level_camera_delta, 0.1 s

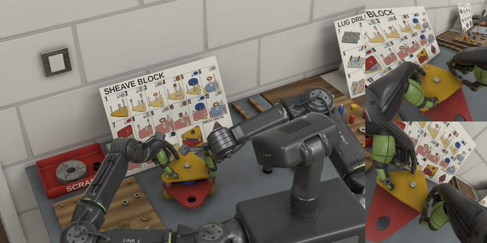R 32 1093 1207, 0 100 0, -15 0 99, 11, tips 18 28 107, 18 65 108, 6 44 67, -10 41 58, -22 41 53. L -74 1083 1226, 56 83 -3, -9 2 -100, 48, tips 20 -4 124, 15 -90 124, 6 -44 74, -10 -40 66, -21 -39 59. Base. Camera 1178, -3 60 80, 100 5 0

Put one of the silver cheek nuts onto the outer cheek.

R500500500499491499499t500501500i500500500m500500506r500500503l500499503 L501518498497500501497t492497500i496500501m500500500r500500500l500500499 B500500500
